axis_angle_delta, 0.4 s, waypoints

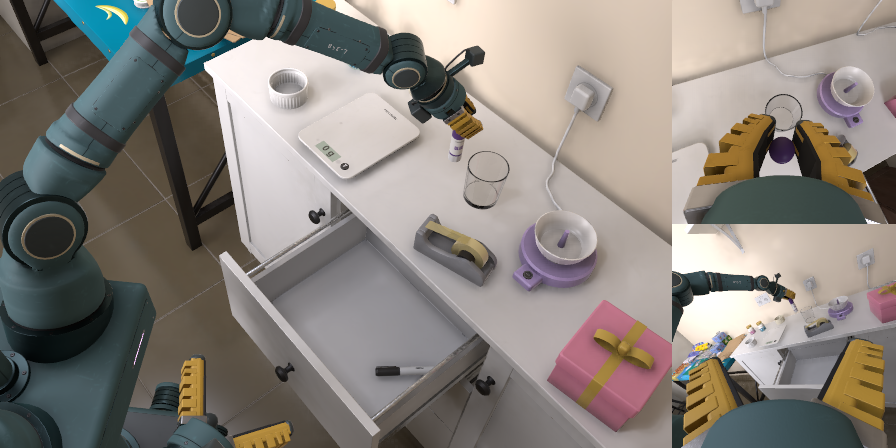R 405 -59 549, 41 91 -7, 85 -41 -32, 87. L 686 531 444, 64 17 -74, 26 -97 0, 20. Camera 538 -372 1310, -6 60 -80, 99 11 1

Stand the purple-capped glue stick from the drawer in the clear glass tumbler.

right position: 0.0 0.0 0.0
left position: 6.9 1.7 -2.0; rotation: 0.49 -0.86 0.13 0.2; gripper: 1.2
